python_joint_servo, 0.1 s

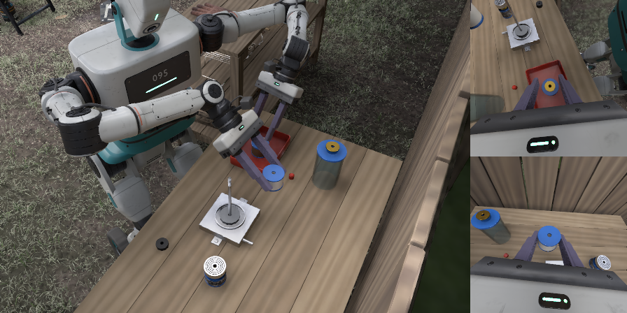R joints 115 13 -101 106 -118 71 -92, 545 54 973, 73 19 -66, 25 -97 0, 53. L joints 79 82 -68 130 114 -69 -34, 350 192 897, 10 -56 -82, -98 -18 0, 52. Torso joints 242. Base. Camera 1009 -464 1819, -51 43 -74, 65 76 0
right.servo_j([2.000, 0.220, -1.756, 1.842, -2.058, 1.243, -1.607])
right.gripper.move(0.053)
left.servo_j([1.371, 1.431, -1.195, 2.270, 1.993, -1.206, -0.587])
left.gripper.move(0.052)
torso.move(0.242)
base.move(0.000, 0.000, 0.000)

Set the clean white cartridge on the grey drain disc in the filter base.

right.servo_j([2.073, 0.311, -1.714, 1.949, -1.983, 1.315, -1.597])
right.gripper.move(0.050)
left.servo_j([1.370, 1.431, -1.196, 2.271, 1.992, -1.206, -0.587])
